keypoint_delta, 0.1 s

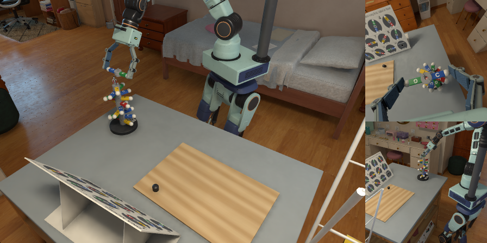R -278 512 965, -33 84 -44, -81 -1 59, 127. Base. Camera 1641, -1 63 78, 100 2 0

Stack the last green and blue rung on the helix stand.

R486502499485500508511500492 B500500500
